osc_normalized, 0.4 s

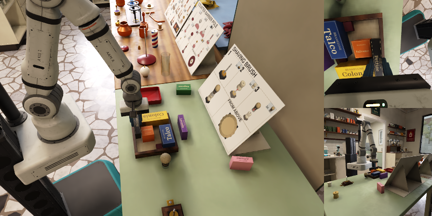R 342 -145 837, 0 0 -100, -91 40 0, 23. Base. Camera 79 -739 1565, 39 59 -71, 83 -56 -1

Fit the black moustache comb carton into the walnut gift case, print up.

[0.007, -0.013, -0.102, -0.008, -0.009, 0.018, 1.00, 0.000, 0.000, 0.000]
